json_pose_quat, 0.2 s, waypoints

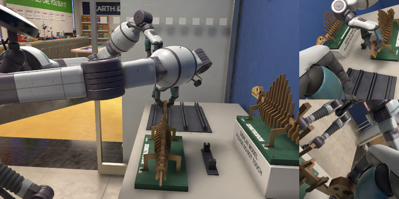R 750 161 160, -6 39 -92, -100 1 7, 13, tips 21 40 153, 30 73 154, 5 74 155. L 680 430 320, 0 0 -100, -71 71 0, 3, tips 21 -41 153, 24 -75 155, 9 -54 93. Base. Camera 754 -917 489, -6 96 -28, 100 7 1
{"right": {"position": [0.750, 0.161, 0.160], "rotation": [0.117, -0.685, 0.700, 0.166], "gripper": 0.013, "thumb": [0.021, 0.040, 0.153], "index": [0.030, 0.073, 0.154], "middle": [0.005, 0.074, 0.155]}, "left": {"position": [0.680, 0.430, 0.320], "rotation": [0.001, 0.381, -0.924, 0.000], "gripper": 0.003, "thumb": [0.021, -0.041, 0.153], "index": [0.024, -0.075, 0.155], "middle": [0.009, -0.054, 0.093]}, "base": [0.000, 0.000, 0.000]}

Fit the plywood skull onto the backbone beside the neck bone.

{"right": {"position": [0.750, 0.161, 0.142], "rotation": [0.117, -0.684, 0.700, 0.167], "gripper": 0.001, "thumb": [0.023, 0.062, 0.146], "index": [0.029, 0.058, 0.150], "middle": [0.006, 0.067, 0.152]}, "left": {"rotation": [0.001, 0.381, -0.924, -0.001], "thumb": [0.021, -0.040, 0.153], "index": [0.023, -0.075, 0.155], "middle": [0.009, -0.054, 0.092]}}
